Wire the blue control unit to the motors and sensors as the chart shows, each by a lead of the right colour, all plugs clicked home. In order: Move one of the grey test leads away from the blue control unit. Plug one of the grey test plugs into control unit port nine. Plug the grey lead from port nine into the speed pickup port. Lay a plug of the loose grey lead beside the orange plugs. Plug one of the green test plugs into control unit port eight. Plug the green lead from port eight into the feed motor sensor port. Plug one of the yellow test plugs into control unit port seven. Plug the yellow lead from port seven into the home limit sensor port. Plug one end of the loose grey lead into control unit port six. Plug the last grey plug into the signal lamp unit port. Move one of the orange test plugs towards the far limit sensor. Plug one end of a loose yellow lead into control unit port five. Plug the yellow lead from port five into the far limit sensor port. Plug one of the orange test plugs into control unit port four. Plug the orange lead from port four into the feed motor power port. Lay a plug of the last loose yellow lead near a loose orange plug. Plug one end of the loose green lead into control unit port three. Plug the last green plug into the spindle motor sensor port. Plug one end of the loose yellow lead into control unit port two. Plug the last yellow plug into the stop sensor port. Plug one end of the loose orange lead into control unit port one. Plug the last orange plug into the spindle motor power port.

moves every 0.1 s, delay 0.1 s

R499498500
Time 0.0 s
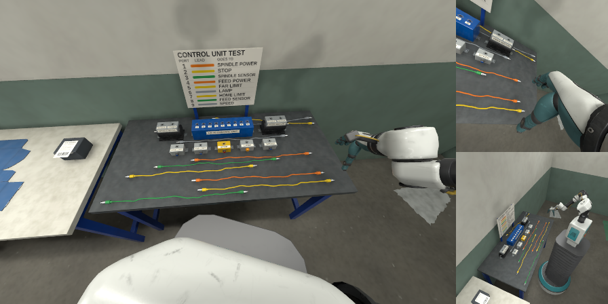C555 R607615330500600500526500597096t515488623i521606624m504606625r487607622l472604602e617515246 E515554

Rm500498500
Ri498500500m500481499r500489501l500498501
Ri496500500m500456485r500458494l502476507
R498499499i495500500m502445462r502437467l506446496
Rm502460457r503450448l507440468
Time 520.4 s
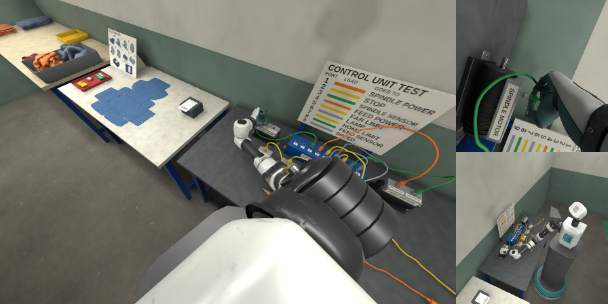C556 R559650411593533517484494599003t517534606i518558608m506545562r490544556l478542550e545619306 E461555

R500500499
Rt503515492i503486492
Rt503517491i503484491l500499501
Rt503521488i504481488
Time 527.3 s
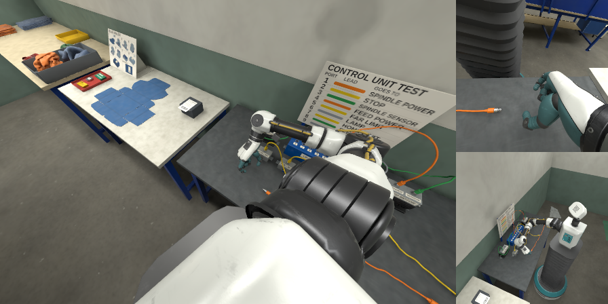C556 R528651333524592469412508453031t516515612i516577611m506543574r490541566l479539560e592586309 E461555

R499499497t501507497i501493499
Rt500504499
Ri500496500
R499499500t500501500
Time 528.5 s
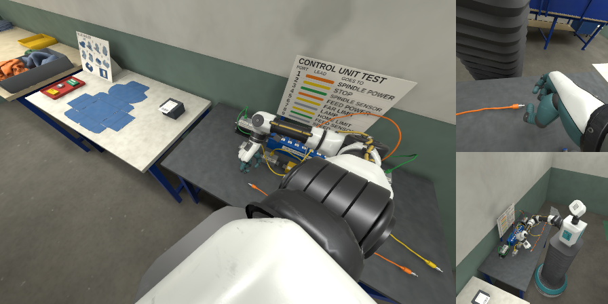C556 R529652331524591467413505451014t517527606i517567608m506543574r490541566l479539560e589587310 E461555

B469488451
B479492465
B490496483
B495497490
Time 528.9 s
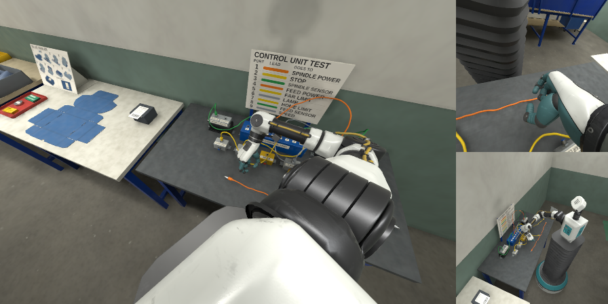C555 R527651332523592468413505452014t517527606i517567608m506543574r490541566l479539560e587588310 E461555

B492493482
B483487467
B476481455
B471478448
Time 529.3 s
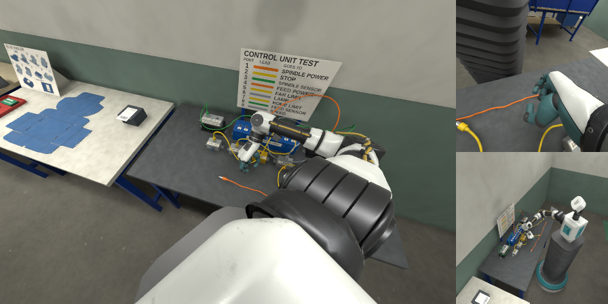C556 R530652331524591467413506452014t517527606i517567608m506543574r490541566l479539560e594587307 E461555

B470478446
B472480450
B478484460
B485489472
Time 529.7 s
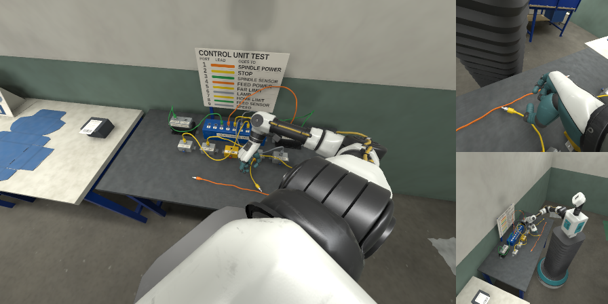C556 R527652332523592467413505452014t517527606i517567608m506543574r490541566l479539560e586588310 E461555

B493495486
hold
hold
hold
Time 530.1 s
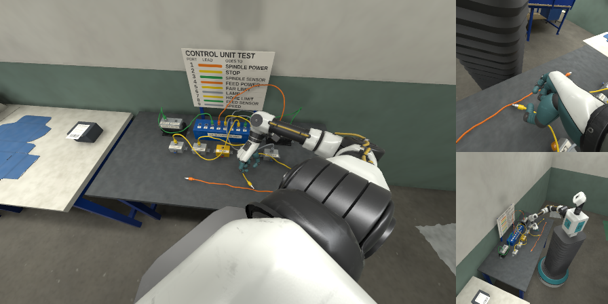C556 R528651332524591467413505452014t517527606i517567608m506543574r490541566l479539560e591589308 E461555

hold
hold
hold
hold
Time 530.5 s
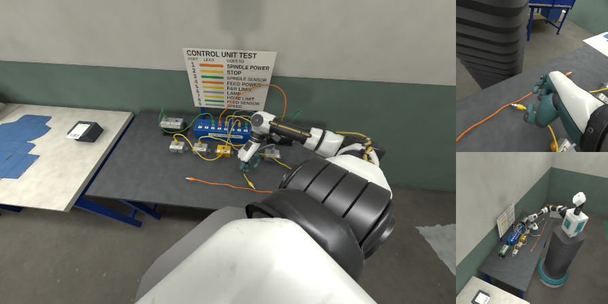C556 R528651332524592467413505452014t517527606i517567608m506543574r490541566l479539560e591588308 E461555

hold
R498509499
R499520497
R500530497
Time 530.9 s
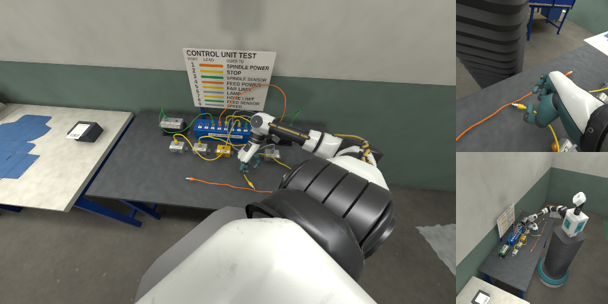C556 R528654332524591467413505452014t517527606i517567608m506543574r490541566l479539560e590590307 E461555

R500534498
R499533498
R499528498500500499500
R499521499
